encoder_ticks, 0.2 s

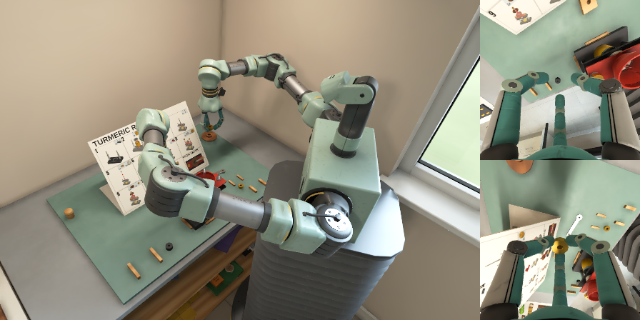R joints 102 52 -94 100 -121 116 55, 496 -300 223, 0 0 -100, -70 71 0, 22, tips 0 -18 146, 17 9 146, -17 9 146. L joints 106 15 -103 80 -104 101 -86, 547 49 222, 0 0 -100, -46 -89 0, 41, tips 0 28 147, 25 -14 147, -25 -14 147. Torso joints 380. Base. Camera 166 700 986, 14 -73 -67, -97 -25 6
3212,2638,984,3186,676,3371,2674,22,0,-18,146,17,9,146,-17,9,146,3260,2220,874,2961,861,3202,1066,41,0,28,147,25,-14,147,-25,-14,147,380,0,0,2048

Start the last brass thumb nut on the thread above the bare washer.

3217,2631,989,3200,678,3379,2692,7,0,-9,142,4,3,140,-4,2,140,3260,2221,874,2962,861,3202,1067,41,0,28,147,25,-14,147,-25,-14,147,380,0,0,2048
